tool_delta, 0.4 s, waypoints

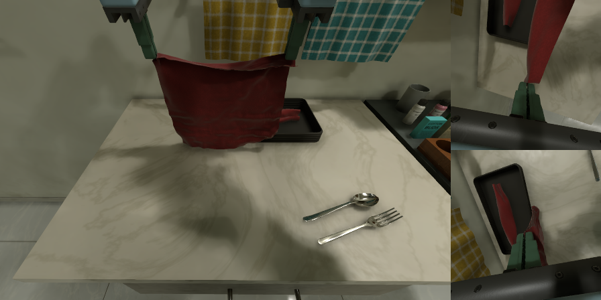R 128 128 400, 1 98 21, -1 21 -98, 2. L -148 128 404, 0 98 21, -1 21 -98, 2. Base. Head 0 45. Camera 1205, 0 71 71, 100 0 0

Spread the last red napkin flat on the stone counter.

R501552532495500500503 L500552532494500500504 B500500500
